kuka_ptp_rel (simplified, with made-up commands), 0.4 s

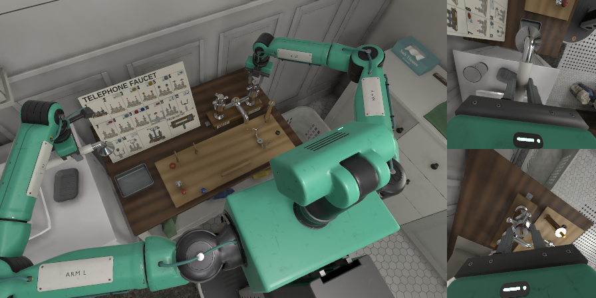R joints 95 33 -111 75 -80 73 81, 704 -242 182, -1 1 -100, -66 -75 0, 38. L joints 104 79 -95 105 -85 98 -57, 506 499 343, 0 0 -100, -99 -13 0, 23. Torso joints 737. Base. Camera -6 270 1141, 41 -23 -88, -38 -92 7

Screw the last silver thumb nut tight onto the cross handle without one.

R: PTP_REL {A1 -0.72, A2 0.32, A3 1.17, A4 0.01, A5 -0.67, A6 0.33, A7 -50.66}
L: PTP_REL {A1 -0.02, A2 0.03, A3 -0.01, A4 -0.02, A5 -0.01, A6 -0.04, A7 -0.05}
L: GRIP(0.0)
